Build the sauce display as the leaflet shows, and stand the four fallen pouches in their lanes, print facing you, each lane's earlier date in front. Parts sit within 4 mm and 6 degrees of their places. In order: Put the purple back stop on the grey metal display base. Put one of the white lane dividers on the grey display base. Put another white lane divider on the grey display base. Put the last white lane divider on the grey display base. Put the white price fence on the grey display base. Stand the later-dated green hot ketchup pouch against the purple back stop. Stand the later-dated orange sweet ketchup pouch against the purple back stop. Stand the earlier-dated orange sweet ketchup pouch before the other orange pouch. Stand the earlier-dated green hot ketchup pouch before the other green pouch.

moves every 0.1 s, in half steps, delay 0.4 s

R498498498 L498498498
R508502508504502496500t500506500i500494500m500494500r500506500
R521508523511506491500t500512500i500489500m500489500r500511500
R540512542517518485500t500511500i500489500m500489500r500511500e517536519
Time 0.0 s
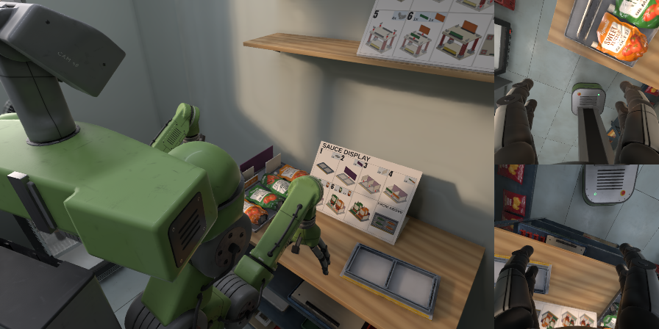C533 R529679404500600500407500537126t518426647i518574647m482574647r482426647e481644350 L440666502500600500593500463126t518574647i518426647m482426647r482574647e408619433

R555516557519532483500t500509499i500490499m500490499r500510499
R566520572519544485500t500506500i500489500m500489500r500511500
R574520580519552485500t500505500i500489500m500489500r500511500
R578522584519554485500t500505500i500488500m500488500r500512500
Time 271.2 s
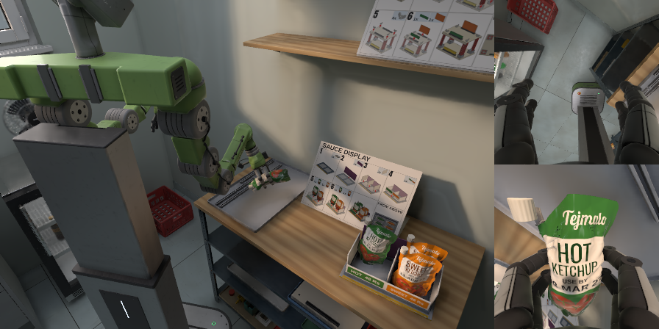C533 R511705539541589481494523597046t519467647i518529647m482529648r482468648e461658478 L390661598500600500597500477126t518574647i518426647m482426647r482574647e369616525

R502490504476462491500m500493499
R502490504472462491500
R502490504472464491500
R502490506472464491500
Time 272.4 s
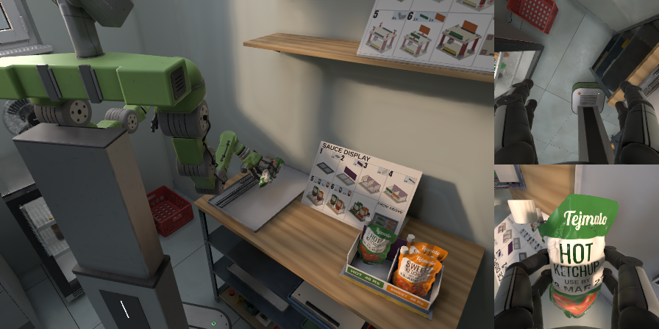C533 R515701543572567483442572537047t518467647i518530648m482530648r482469648e455659477 L390661598500600500597500477126t518574647i518426647m482426647r482574647e369616525

R502492504468470490500t500502499i500492498m500491498r500506498
R504492504467472488500r500506499
R506492504467472488500t500501500i500493498m500492498r500505499
R504494502467472488500i500493499
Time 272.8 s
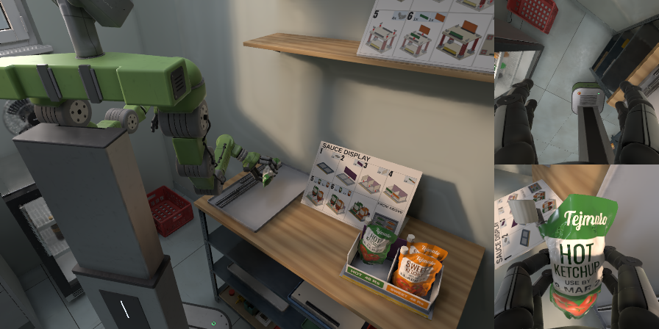C533 R516700544581557486442582504044t518469647i518529648m482529648r482471647e454659477 L390661598500600500597500477126t518574647i518426647m482426647r482574647e369616525

R502492502469474488500
R502494502470478490500
R502494502476482493500
R502494502480484493500
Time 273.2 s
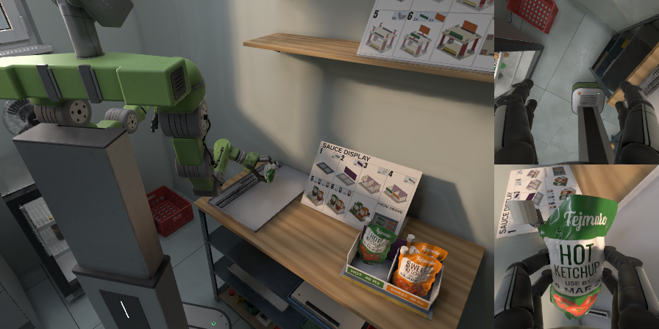C533 R518698546587548491451583472045t518469646i518529647m482530648r482471647e453659475 L390661598500600500597500477126t518574647i518426647m482426647r482574647e369616525

R500494500486488495500
R500496500490492495500
R500496498494496498500
hold
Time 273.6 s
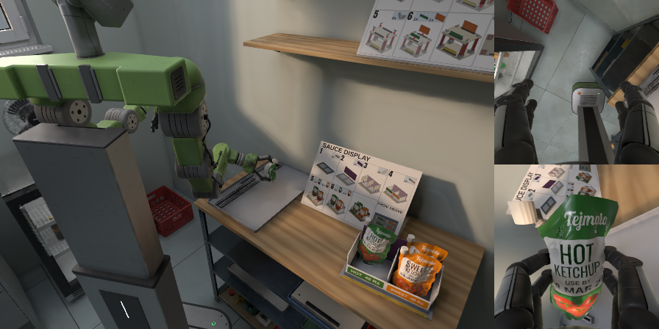C533 R519697547591540496464577447046t518468647i518530648m482530648r482470647e453660474 L390661598500600500597500477126t518574647i518426647m482426647r482574647e369616525

hold
hold
R498496498496496500500
R500494498492492498500
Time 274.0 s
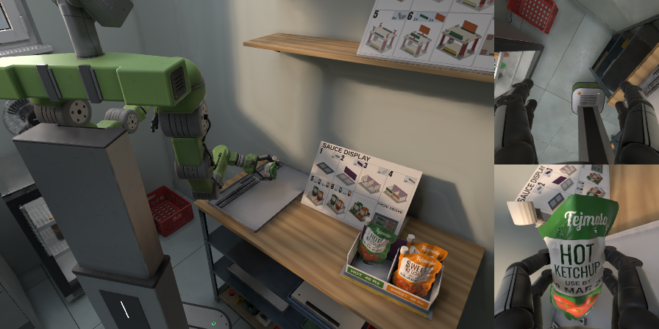C533 R519697548593537498470573438046t518468647i518530648m482530648r482470647e453660473 L390661598500600500597500477126t518574647i518426647m482426647r482574647e369616525

R500494500486490495500
R502494502482488493500
R502494502477484489500
R504494502471482488500
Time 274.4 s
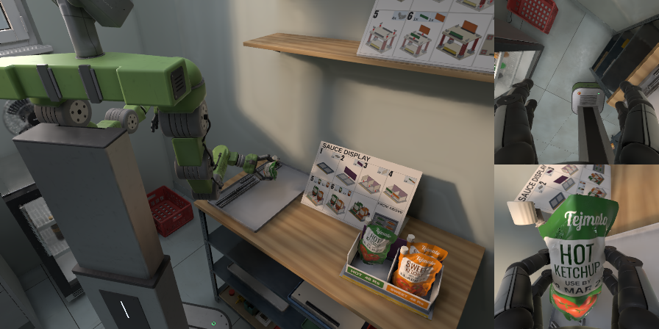C533 R519697548593537499471571436046t518468647i518530648m482530648r482470647e453661472 L390661598500600500597500477126t518574647i518426647m482426647r482574647e369616525

R504494502467480486500
R504494502465478486500
R504494502463478484500
R506492504463480482500
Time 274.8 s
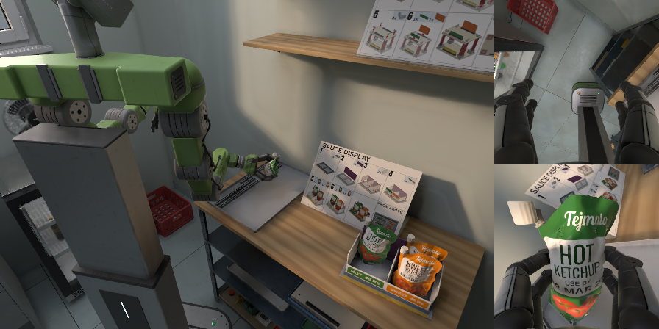C533 R520696548595531503483562424046t518468647i518530648m482530648r482470647e452661471 L390661598500600500597500477126t518574647i518426647m482426647r482574647e369616525

R506492504463480482500
R506494504463480482500
R506492504465482482500
R506492504469484484500m500492499
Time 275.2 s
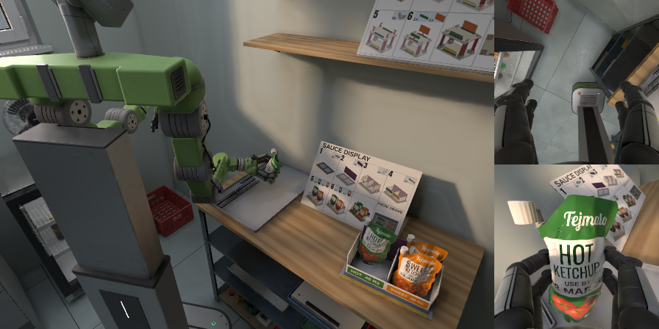C533 R521695550597522511501540408046t518468647i518530648m482530648r482470647e452662469 L390661598500600500597500477126t518574647i518426647m482426647r482574647e369616525

R510490509477488487500
R511492511480490491500
R511498513488494495500
R511504511
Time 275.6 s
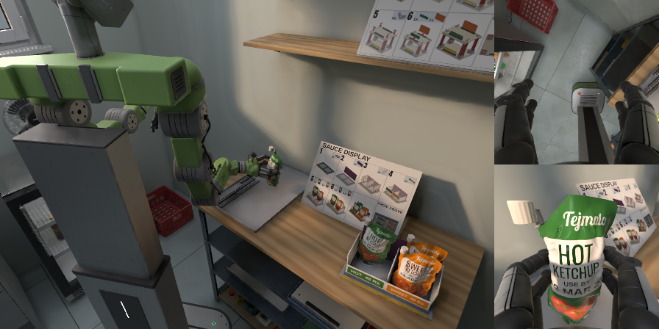C533 R523694552597513519517513402045t518468647i518529648m482529647r482470647e452662466 L390661598500600500597500477126t518574647i518426647m482426647r482574647e369616525

R508502506
hold
Ri500494499m500493499
hold
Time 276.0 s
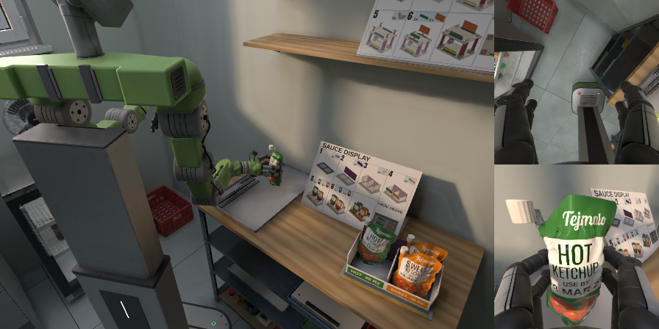C533 R525694554597510523523500403045t518468647i518529648m482529648r482470647e453662467 L390661598500600500597500477126t518574647i518426647m482426647r482574647e369616525

hold
hold
R508504492
R519510485r500505500
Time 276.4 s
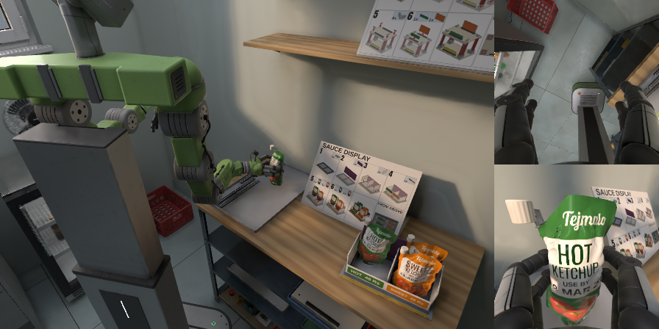C533 R526694555597510523523500403045t518468647i518529648m482529648r482470647e453662468 L390661598500600500597500477126t518574647i518426647m482426647r482574647e369616525

R519518483
R513522487
R506522492r500505499
R502520494
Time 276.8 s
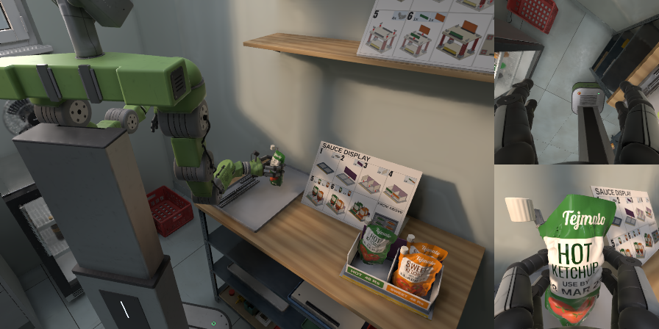C533 R527695554597511523523500403045t518467647i518528648m482529648r482471647e454662468 L390661598500600500597500477126t518574647i518426647m482426647r482574647e369616525

R498520496
R498516498
R498508498
hold
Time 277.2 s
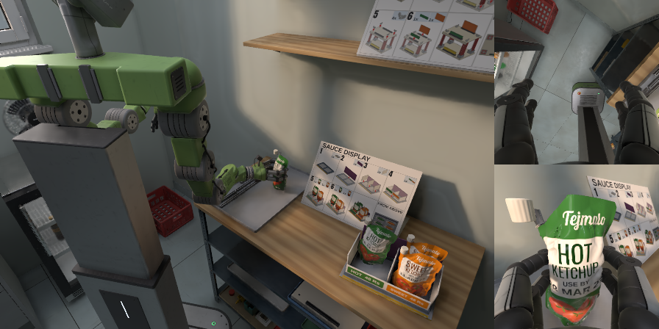C533 R530700552597510523523501403045t518467647i518528648m482529648r482470648e454662468 L390661598500600500597500477126t518574647i518426647m482426647r482574647e369616525

hold
hold
R500502498t500502500i500495499m500494499
R500504500t500492503i500506502m500506502r500493502
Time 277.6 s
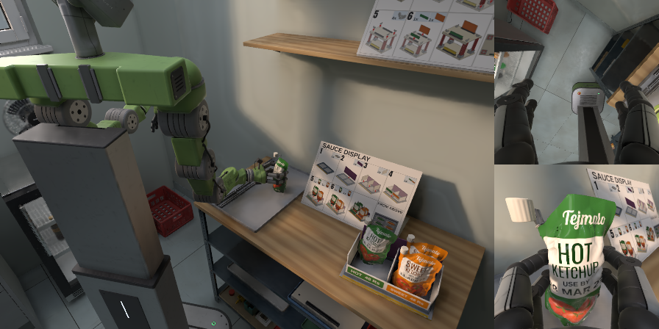C533 R530703552597510523523501403045t518467647i518528648m482529648r482470647e455662470 L390661598500600500597500477126t518574647i518426647m482426647r482574647e369616525

Rt500473503i500529503m500528503r500472503
R498500498500500500500t500463500i500538500m500538500r500460500
Rt500468496i500538495m500538495r500463495
Rt500484496i500522495m500523495
Rt500494498i500509497m500510497r500492497
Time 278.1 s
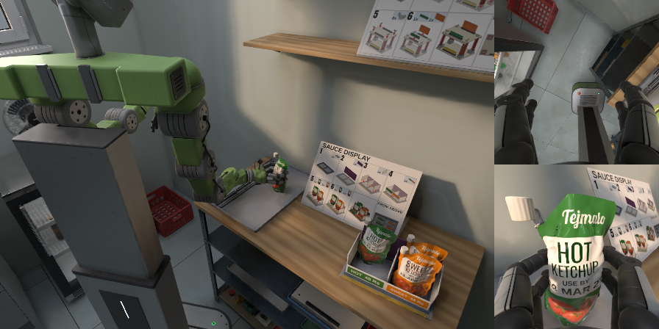C533 R530704552597510523523501403050t518465648i518530648m482530648r482469648e455662470 L390661598500600500597500477126t518574647i518426647m482426647r482574647e369616525

Rt500499500r500499500
hold
Rt500501500
hold
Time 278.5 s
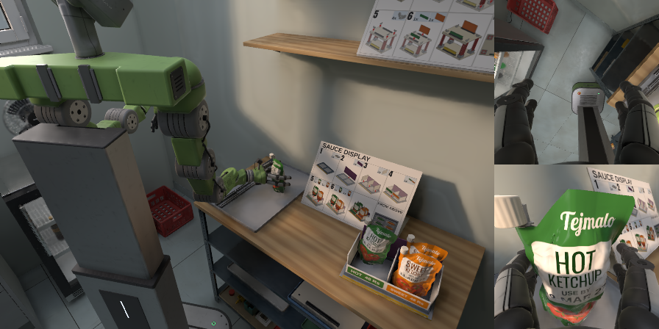C533 R530704552597510523523500403126t518426647i518572647m482572647r482427647e455662470 L390661598500600500597500477126t518574647i518426647m482426647r482574647e369616525

hold
hold
hold
hold
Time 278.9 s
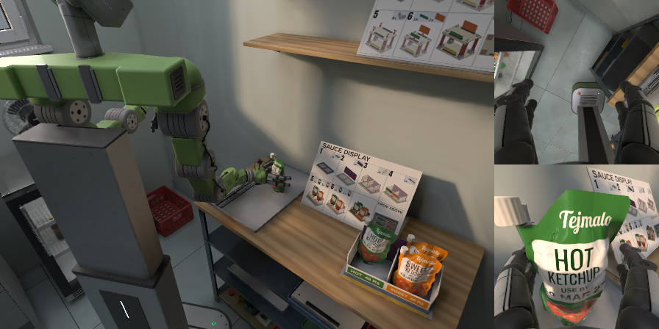C533 R530704552597510523523500403126t518425647i518574646m482574646r482425646e455662470 L390661598500600500597500477126t518574647i518426647m482426647r482574647e369616525

hold
hold
R496498496
R476494491
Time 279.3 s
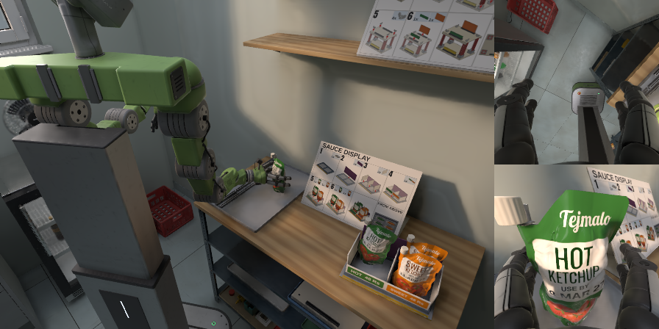C533 R530704552597510523523500403126t518426646i518574646m482574646r482426647e455662470 L390661598500600500597500477126t518574647i518426647m482426647r482574647e369616525

R451488487
R429476482
R421464480
R437458483
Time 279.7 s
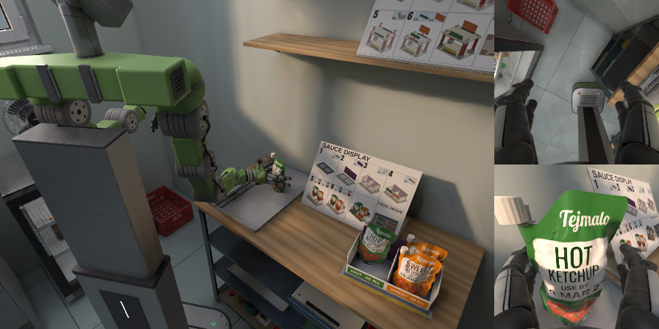C533 R530704552597510523523500403126t518426646i518574646m482574646r482426647e455662470 L390661598500600500597500477126t518574647i518426647m482426647r482574647e369616525

R463458488
R484472495
hold
hold
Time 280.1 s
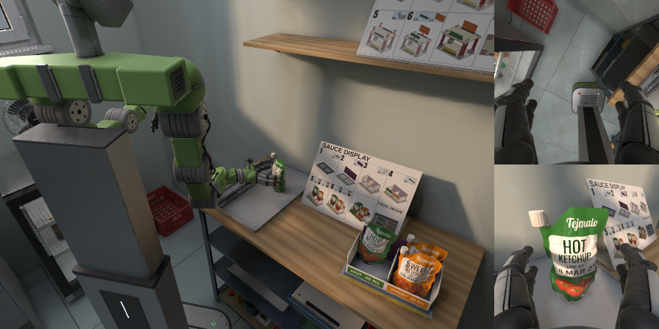C533 R517700549597511524524501403126t518426646i518574646m482574646r482426647e451663463 L390661598500600500597500477126t518574647i518426647m482426647r482574647e369616525

hold
R489490483504504506500t500503500i500497500m500497500r500503500
R479482471507510514500t500509500i500491500m500491500r500509500
R476476467513520523500t500512500i500488500m500488500r500512500 L498498496
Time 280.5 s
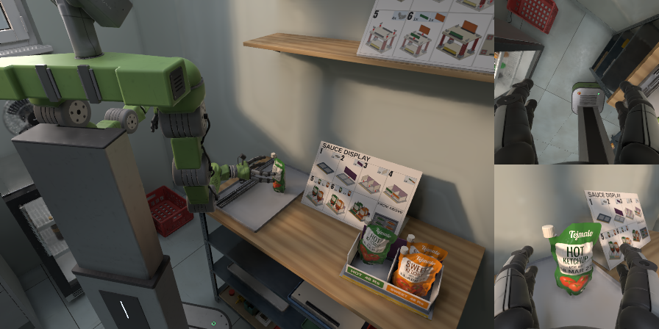C533 R512694548597511524524501403126t518426646i518574646m482574646r482426647e450663459 L390661598500600500597500477126t518574647i518426647m482426647r482574647e369616525

R479476471518526531500t500511500i500488500m500488500r500511500
R479474475522530539500t500508500i500488500m500488500r500511500
R481474473524532543500t500506500i500488500m500488500r500511500
R485470473526532543500t500505500i500488500m500488500r500511500
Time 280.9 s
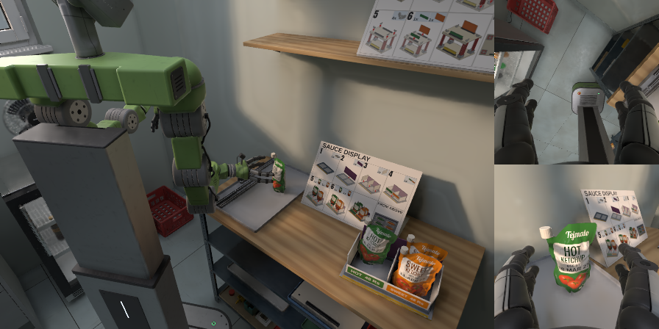C533 R510693545597515521520504402124t518430647i518570647m482570647r482430647e450663457 L390662598500600500597500477126t518574647i518426647m482426647r482574647e369616525

R489466475528532542500t500505500i500488500m500488500r500511500e503496518
R499462482528530542500t500507500i500488500m500488500r500511500e507494524
R509462490530528542500t500508500i500488500m500488500r500511500e510490531
R518464505532528542500t500509500i500495500m500495500r500511500e516484539
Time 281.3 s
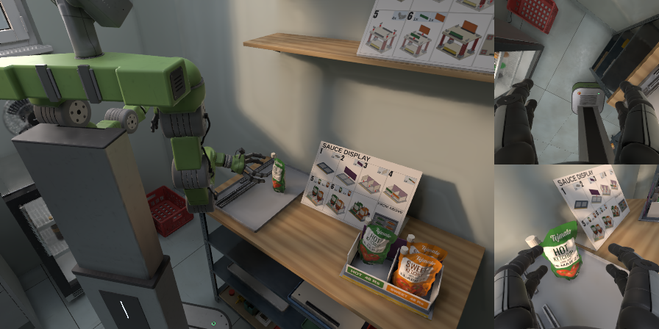C533 R505688539592538506498521402096t518443647i518554647m482555647r482444647e450662458 L390662598500600500597500477126t518574647i518426647m482426647r482574647e369616525

R525470513532528540500t500509500i500495500m500495500r500505500e522484545
R533474520530528540500t500509500i500496500m500496500r500505500e529482550
R535478522530528542500t500510500e537478550
R535480524522526545500t500503500i500493499m500493499r500508499e547472559
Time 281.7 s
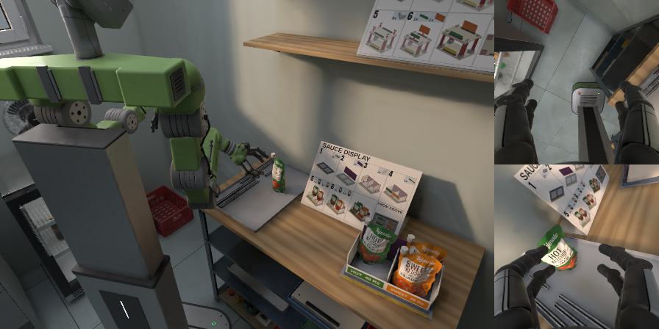C533 R505682535577563499470535411073t518451647i518540647m482540647r482458647e451661461 L390661598500600500597500477126t518574647i518426647m482426647r482574647e369616525

R535480526516526547500t500501500i500499500m500499500r500501500
R537482526511526549500t500502500
R537484526509528549500r500498500
R537486526508526546500
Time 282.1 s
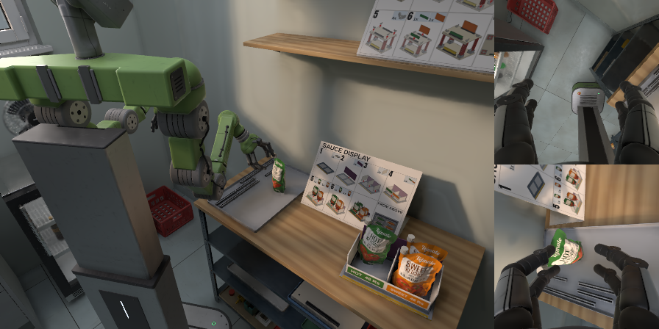C533 R510677539555583502442540429057t518462647i518535647m482535647r482465647e457657471 L390661598500600500597500477126t518574647i518426647m482426647r482574647e369616525

R537488526504522540500
R535494526501514528500
R527504523497508516500
R513506513
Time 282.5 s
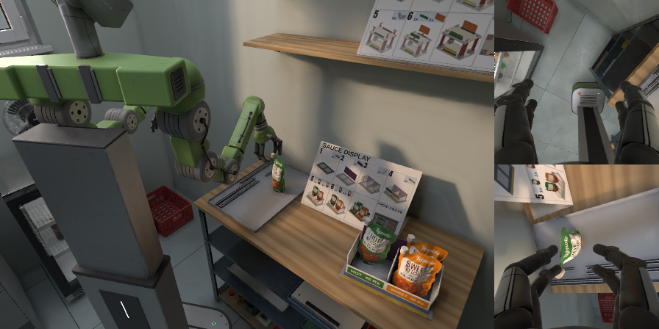C533 R517674546523597502418521446052t518465647i518533647m482534647r482466647e470648483 L390662598500600500597500477126t518574647i518426647m482426647r482574647e369616525

R502500502500500502500
hold
R496496496
R496502496500500498500t500503500i500497500m500497500r500503500
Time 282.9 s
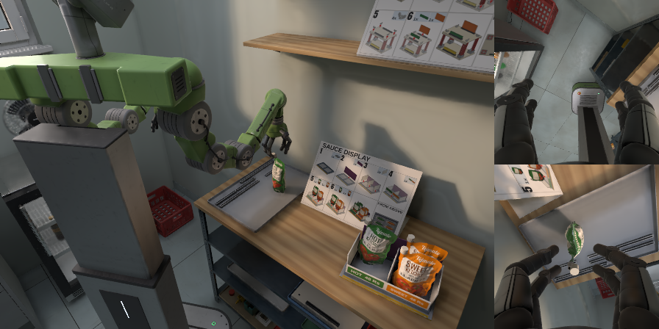C533 R524674552501600500410501456052t518466647i518533647m482534647r482466647e481639492 L390661598500600500597500477126t518574647i518426647m482426647r482574647e369616525

R496518500t500505500i500495500m500495500r500505500
R494538502t500505500i500495500m500495500
R496556502t500506500i500495500m500495500r500505500
R496566500t500506500i500495500m500495500r500505500
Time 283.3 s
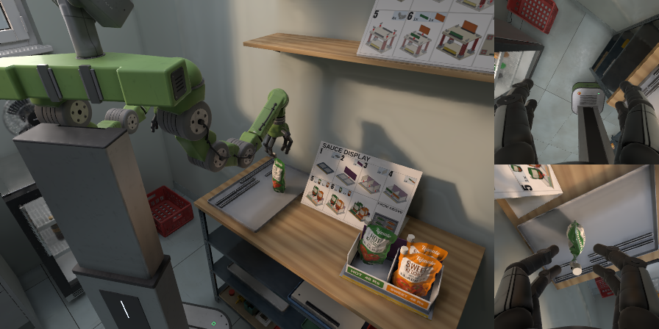C533 R524674552500600500410500456052t518466647i518533647m482534647r482466647e482639493 L390661598500600500597500477126t518574647i518426647m482426647r482574647e369616525

R496562498t500506500i500495500m500495500r500505500
R498548498t500506500i500495500m500495500r500505500
R498538496t500506500i500495500m500495500r500505500
R498532496t500506500i500495500m500495500r500505500
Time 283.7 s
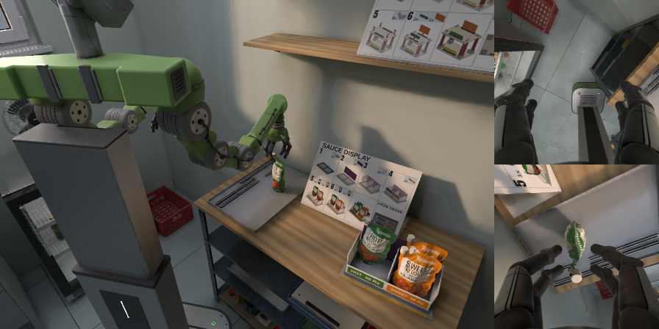C533 R524682553500600500410500456041t518472647i518529647m482529647r482471647e481642492 L390662598500600500597500477126t518574647i518426647m482426647r482574647e369616525

R496520496t500506500i500495500m500495500r500505500
R498506498t500506500i500494500m500495500r500505500
Rt500506500i500494500m500495500r500505500
Rt500507499i500493499m500494500r500505500
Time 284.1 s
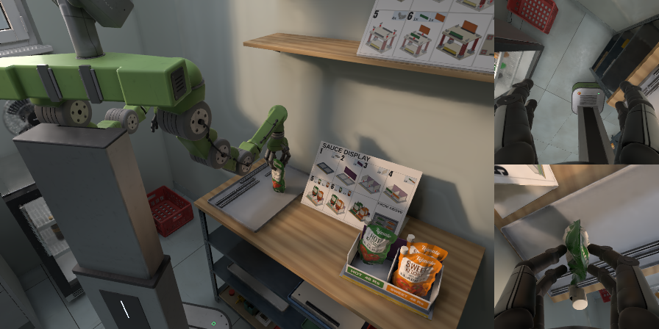C533 R524693553500600500410500456028t518479647i518523647m482523647r482477647e480646491 L390661598500600500597500477126t518574647i518426647m482426647r482574647e369616525

Rt500508499i500492499m500494500r500506500
Rt500503499i500496499m500493499r500506500
Rm500492499r500507499
Rm500496499r500505499
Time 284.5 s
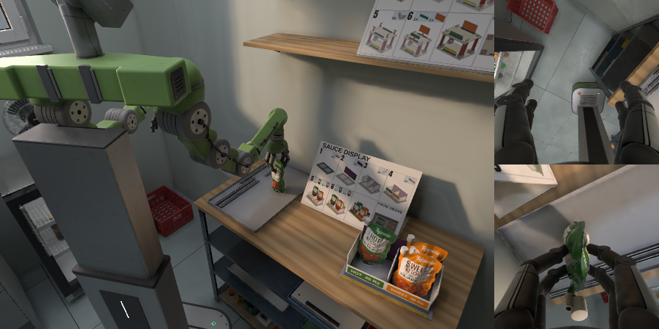C533 R524696553501600500410501456021t518484648i518521648m482519647r482481647e480647490 L390661598500600500597500477126t518574647i518426647m482426647r482574647e369616525

Rt500509497i500487496m500488496r500511496
Rt500516494i500478491m500480491r500519492
Rt500520491i500472487m500474487r500525488
hold
Ri500478490
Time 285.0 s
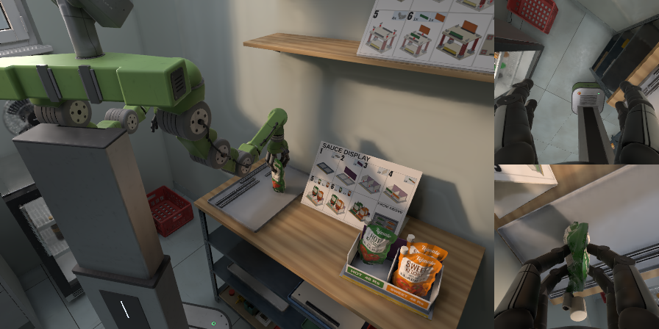C533 R524695553501600500410501456019t518486648i518521648m482517648r482483648e480647490 L390661598500600500597500477126t518574647i518426647m482426647r482574647e369616525

Rt500512494m500481491
hold
hold
hold
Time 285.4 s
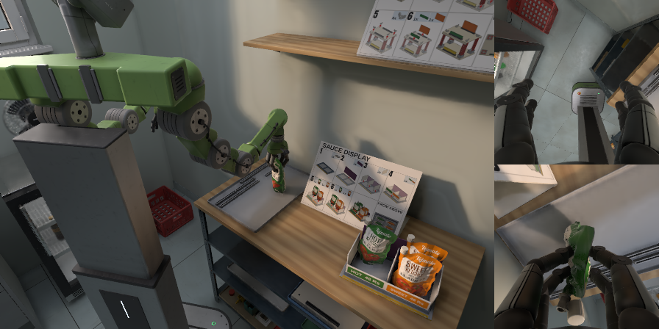C533 R524696553501600500410500456002t518494645i518513645m482510645r482490645e480647490 L390662598500600500597500477126t518574647i518426647m482426647r482574647e369616525

Rm500481490
hold
R496494498
hold
hold
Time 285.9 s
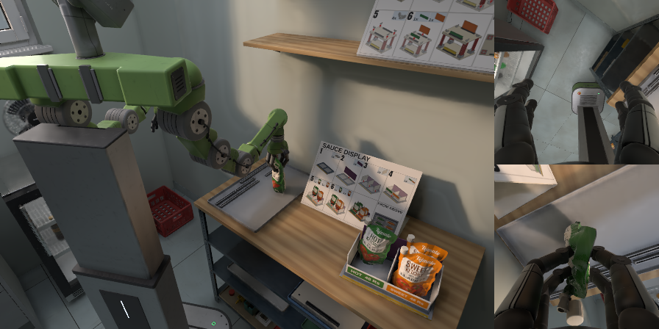C533 R524696553501600500410501456001t519494645i518512645m482509645r482490645e480647490 L390661598500600500597500477126t518574647i518426647m482426647r482574647e369616525

hold
hold
hold
R498494500
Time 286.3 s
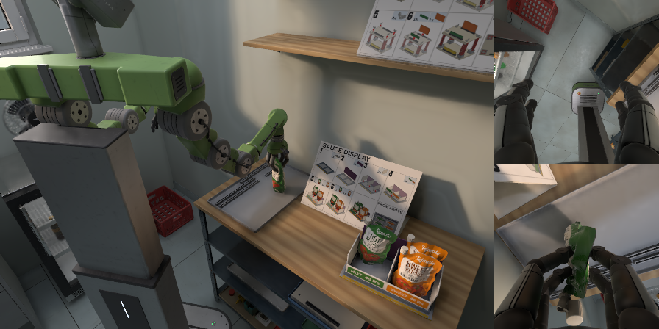C533 R524696553501600500410501456001t519494645i518512645m482509645r482490644e480647490 L390661598500600500597500477126t518574647i518426647m482426647r482574647e369616525

R498482500
R496468498
R498452494
R501440486504500496500
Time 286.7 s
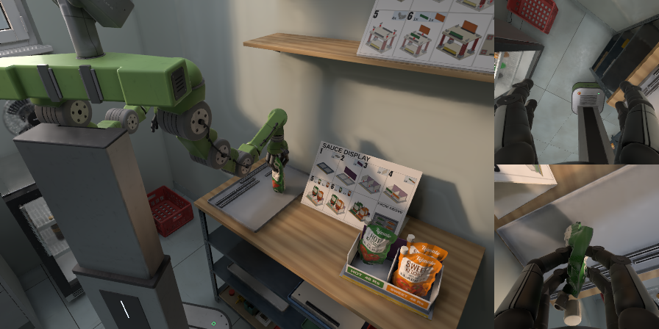C533 R524696553501600500410501456001t519494645i518511644m482509645r482491644e480647490 L390661598500600500597500477126t518574647i518426647m482426647r482574647e369616525

R510434466511498491500t499513494i500480491m500481490
R515438443517498487500
R522444419515496485500
R529454403511494487500r500518491
